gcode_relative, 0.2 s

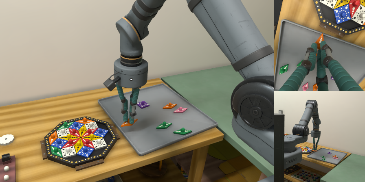R 588 112 64, 1 1 -100, 37 93 1, 11. Base. Camera -10 365 535, 79 -37 -49, -41 -91 3

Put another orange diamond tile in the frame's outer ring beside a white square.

G91 G1 X-12.8 Y40.8 Z2.2 A0.0 B0.0 C-6.9 S8.1
